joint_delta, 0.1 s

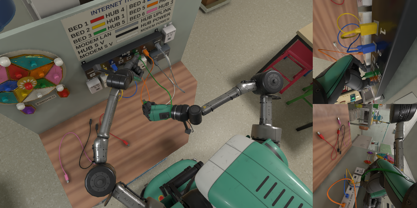R joints 126 39 -99 129 43 -47 9, 499 46 294, 87 1 -50, 2 100 5, 2, tips 14 35 124, 17 59 125, 7 45 63, -10 43 56, -22 42 51. L joints 114 29 -86 73 -71 54 -14, 689 -17 353, 54 -84 -5, 2 -5 100, 11, tips 15 -29 124, 15 -66 125, 7 -43 70, -10 -41 61, -21 -40 56. Torso joints 192. Base. Camera 237 261 1099, 28 -29 -92, -55 -83 9

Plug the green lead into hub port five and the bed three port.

R500500500500500499500498t504529487i504472486m500500500r500500500l500500500 L504558502572497501518501t500500500i500501500m500499504r500501504l500501504 B500500500
